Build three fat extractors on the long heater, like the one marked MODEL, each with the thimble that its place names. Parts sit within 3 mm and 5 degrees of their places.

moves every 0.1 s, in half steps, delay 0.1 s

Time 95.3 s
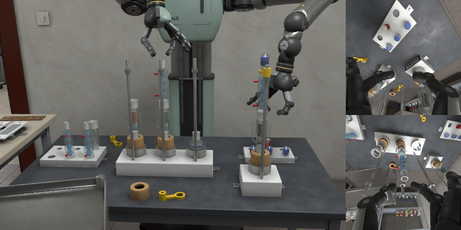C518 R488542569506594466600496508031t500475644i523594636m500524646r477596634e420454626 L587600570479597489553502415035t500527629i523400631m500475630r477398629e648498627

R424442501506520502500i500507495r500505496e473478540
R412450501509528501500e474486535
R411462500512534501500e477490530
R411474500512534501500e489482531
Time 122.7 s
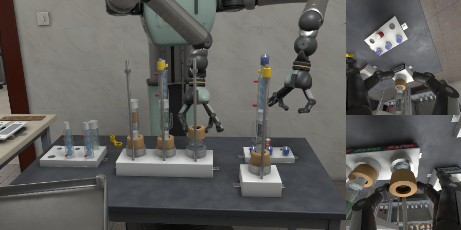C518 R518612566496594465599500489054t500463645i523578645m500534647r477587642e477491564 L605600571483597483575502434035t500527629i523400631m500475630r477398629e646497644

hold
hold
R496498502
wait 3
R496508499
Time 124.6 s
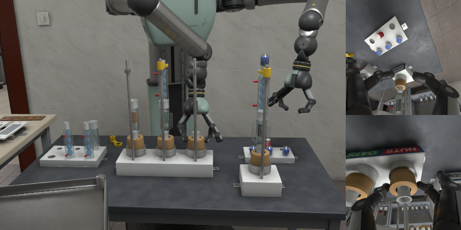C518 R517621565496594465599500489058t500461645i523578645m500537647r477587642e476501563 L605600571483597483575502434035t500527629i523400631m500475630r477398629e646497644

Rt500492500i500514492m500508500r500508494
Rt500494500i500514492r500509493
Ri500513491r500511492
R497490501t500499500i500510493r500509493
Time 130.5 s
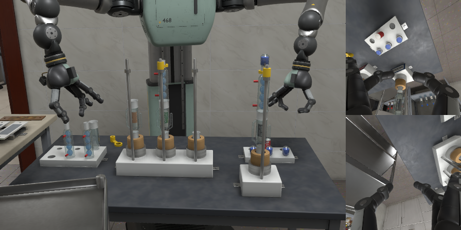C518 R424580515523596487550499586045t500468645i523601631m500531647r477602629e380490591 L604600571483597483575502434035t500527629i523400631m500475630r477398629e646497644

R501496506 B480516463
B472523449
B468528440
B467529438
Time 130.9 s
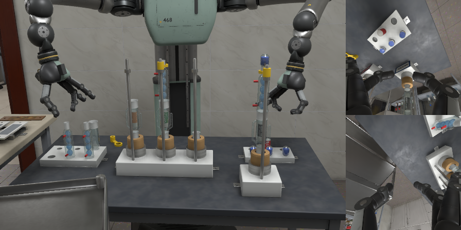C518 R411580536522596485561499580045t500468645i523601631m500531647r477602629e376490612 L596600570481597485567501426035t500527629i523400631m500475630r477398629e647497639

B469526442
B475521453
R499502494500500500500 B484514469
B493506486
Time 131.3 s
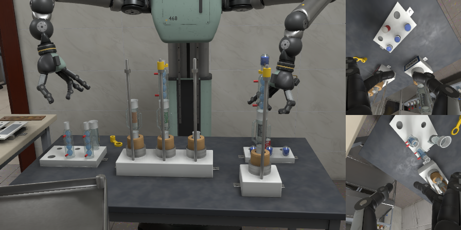C518 R400580567519596481572500569045t500468645i523601631m500531647r477602629e377490648 L588600571479597488554501416035t500527629i523400631m500475630r477398629e647497629

R497502498
hold
hold
hold
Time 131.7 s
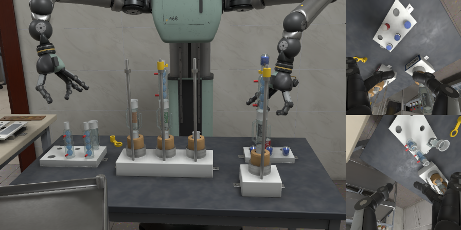C518 R398581568519596481573499568045t500468645i523601631m500531647r477602629e378490653 L586600569479597489553502415035t500527629i523400631m500475630r477398629e647497627

hold
hold
hold
hold
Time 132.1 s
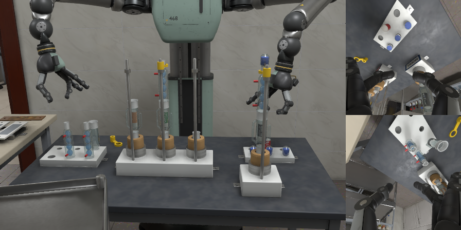C518 R398580569518596481573500568045t500468645i523601631m500531647r477602629e377490654 L587600570479597488553501415035t500527629i523400631m500475630r477398629e647497628

hold
R507504512 L502508511
R513512523500496500500 L503520524
R520524538502488501500 L503540541499504502500e515528517
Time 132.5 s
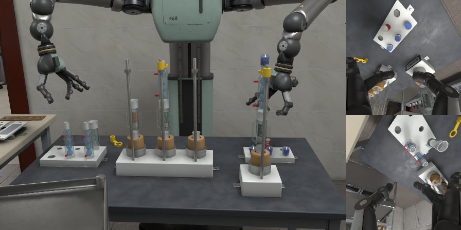C518 R399581570519596481573499568045t500468645i523601631m500531647r477602629e377491654 L587601571479597489553501415035t500527629i523400631m500475630r477398629e648498628

R527532550501478503500 L507556553496508502500e516538526
R530536555501470503500e490522518 L510570567495512504500
R534536557502464504500e493524514 L511574573495512504500e519536540
R533536559502464504500e496516509 L510568567497510505500e517538536
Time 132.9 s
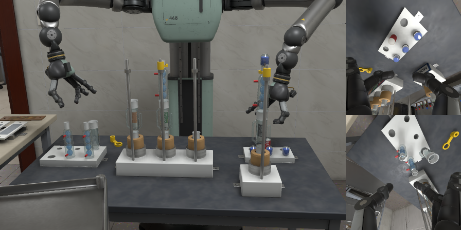C518 R405588580520597486559500581045t500468645i523601631m500531647r477602629e375494659 L588614583477596488547500412035t500527629i523400631m500475630r477398629e651504634

R534534557502464504500 L509560557498508503500e511530527
R535528555502464504500 L506550538498506503500
R537530556503464502500 L504544519
R536532554502468501500e494520508 L502532508
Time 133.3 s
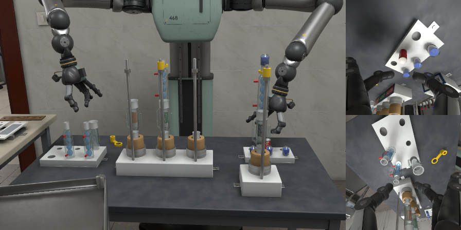C518 R413596592520598493535500594045t500468645i523601631m500531647r477602629e374496661 L589627594474596488542500409035t500527629i523400631m500475630r477398629e654510640

R531532547501474503500e499524504 L501518503
R520536535501484503500e498516499 L500508500
R513538521500492500500e500512493
R508530510e502504489
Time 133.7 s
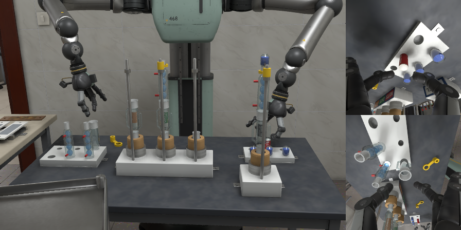C518 R418604601519598497519499598045t500468645i523601631m500531647r477602629e373500663 L590631594474596488542500409035t500527629i523400631m500475630r477398629e653512638

R503516502e501504491
R500506500e502502494
R499502502
R499500502
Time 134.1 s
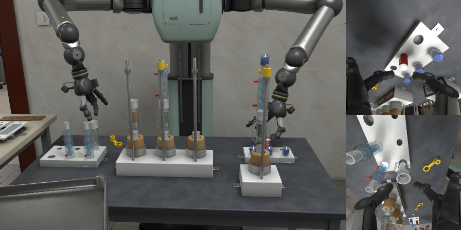C518 R419607601520598497519499598045t500468645i523601631m500531647r477602629e374502661 L589631594474596488542500409035t500527629i523400631m500475630r477398629e653512638

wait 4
L501500503
L502500501
hold
hold
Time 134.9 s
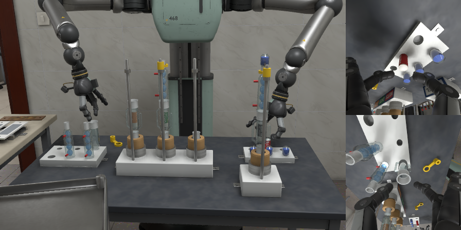C518 R419607601520598497519499598045t500468645i523601631m500531647r477602629e374501661 L590631594474596488542500409035t500527629i523400631m500475630r477398629e653512638

hold
R501514503
R501528506t500502500i500502498m500498500
R501536506t500505500m500495500
R501532503t500509500m500491500
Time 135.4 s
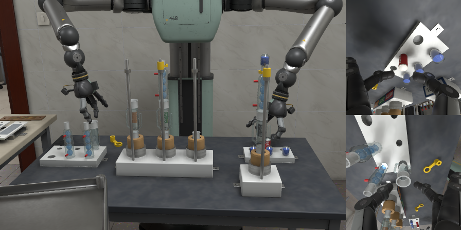C518 R419611602520598497519499598045t500468645i523600631m500530647r477602629e374502661 L590631594474596488542500409035t500527629i523400631m500475630r477398629e653512638

R502522501m500497500
R501512503t500507498i500502499m500489497r500498502
R501504503t500517494i500499501m500474490r500495504
Rt500525489i500496503m500462481r500494505
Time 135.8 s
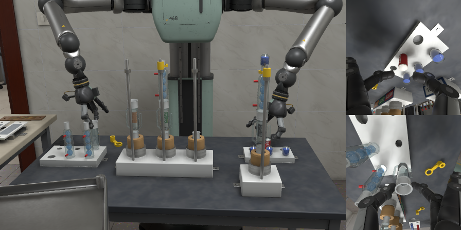C518 R419616602520598497519499598030t500476645i523600631m500524646r477602629e375504659 L590631594474596488542500409035t500527629i523400631m500475630r477398629e653512638

Rt500527488i500494505m500461480r500494505
R501496503t500527488i500494505r500494505
R501490503i500494505r500493505
R500484500i500494504r500493505
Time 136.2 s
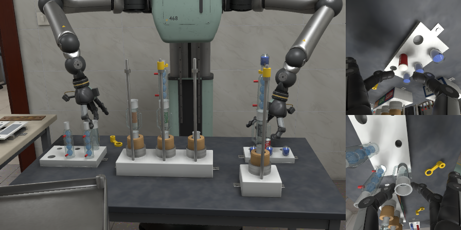C518 R419616602520598497519499598026t500477644i523596635m500521646r477595635e375504659 L590631594474596488542500409035t500527629i523400631m500475630r477398629e653512638

R502470501r500493504
R503456502i500497502r500493504
R509438501i500495503r500494503
R519426501500502500500r500494503
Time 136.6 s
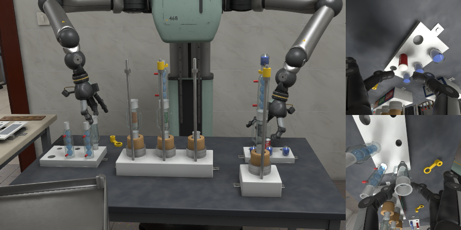C518 R419610602520598497519500598026t500477644i523589639m500521646r477586641e374503661 L590631594474596488542500409035t500527629i523400631m500475630r477398629e653512638

R533416501500504500500r500494503
R545410502500508500500i500497501r500495502e503470495
R555408501500512500500
R560410500502514501500i500497501r500498501
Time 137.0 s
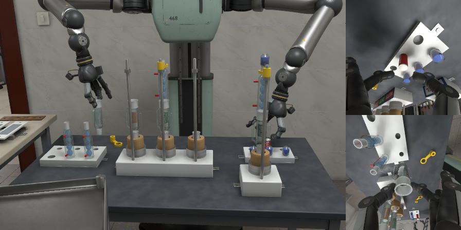C518 R426593602520598495522500598026t500477644i523584642m500521646r477580644e373498663 L590631594474596488542500409035t500527629i523400631m500475630r477398629e653512638

R563414500502518501500i500496502
R565414496500522500500i500495502
R568414496501524498500
R569416494501524498500e528446456 L501498503
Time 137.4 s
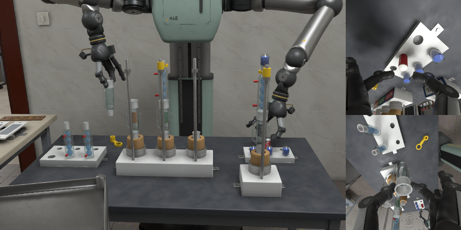C518 R439574601518598493535501594026t500477644i523580644m500521646r477578645e376491658 L590631594474596488542500409035t500527629i523400631m500475630r477398629e653512638

R570418490500524500500e534434453
R569422487500526500500e543426454
R571422481500526500500e550426452
R571424478501524498500e557422459
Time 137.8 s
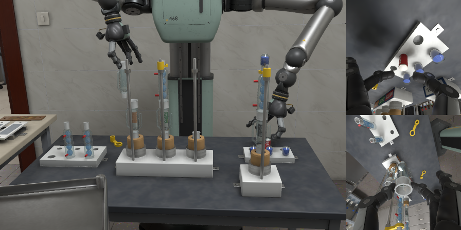C518 R454556598517598489552501585026t500477644i523578645m500521646r477578645e383477648 L590631594474596488542500409035t500527629i523400631m500475630r477398629e653512638

R573424475501526498500e563424461
R571426474500526500500e566436460
R574426470500526500500e571432466
R573428468498524499500e577430475
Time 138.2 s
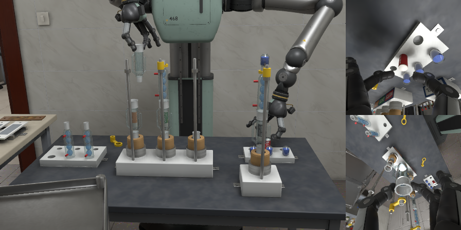C518 R470540592514598486568501574026t500477644i523578645m500521646r477578645e397461640 L590631594473596488542500409035t500527629i523400631m500475630r477398629e653512638

R571430466498524499500e580440475
R573432465500526500500e582452472
R574442463501524498500e590452479
R574452463498522499500e591454487
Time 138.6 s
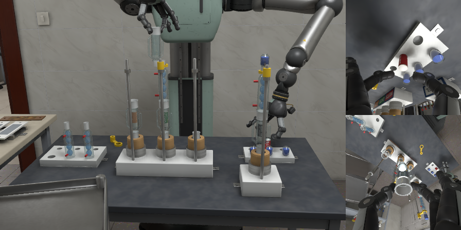C518 R486524584511598483581501559026t500477644i523578645m500521646r477578645e414448634 L590631594473596488542500409035t500527629i523400631m500475630r477398629e653512638

R569470462498522499500e587470479
R565490465498520499500
R560518468498520499500
R554540471498520499500
